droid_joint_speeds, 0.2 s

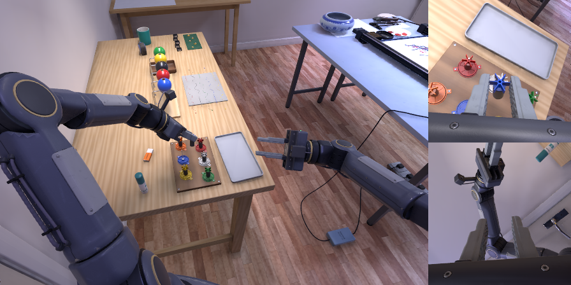R joints 16 78 51 67 23 66 23, 515 117 222, -34 94 4, -63 -19 -75, 29. L joints 51 27 24 96 22 38 -75, 523 359 151, 51 -45 -73, -46 -86 21, 24. Torso joints 509. Camera 45 36 723, 62 30 -73, 44 -90 0

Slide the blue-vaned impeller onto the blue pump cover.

[0.00, 0.00, 0.00, 0.00, 0.00, 0.00, 0.00, 0.74, 0.58, 0.08, 0.38, -0.12, 0.22, 0.30, -1.02, 1.00, 0.000]
